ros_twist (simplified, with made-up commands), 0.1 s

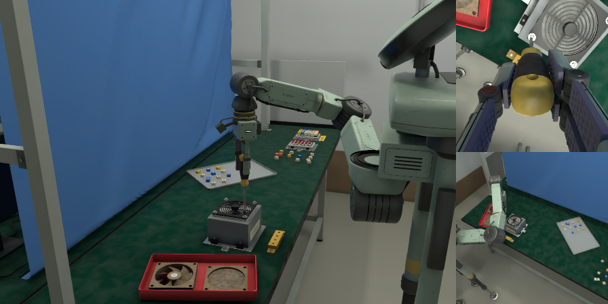R 602 -138 271, 0 0 -100, 52 -85 0, 30. Base. Camera 240 1002 712, 32 -89 -31, -94 -34 -2

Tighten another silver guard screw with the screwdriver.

twist: {linear: {x: 0.004, y: 0.000, z: -0.002}, angular: {x: 0.00, y: 0.01, z: 1.91}}
gripper: {position: 0.021}
cmd_vel: {linear: {x: 0.000, y: 0.000}, angular: {z: 0.00}}
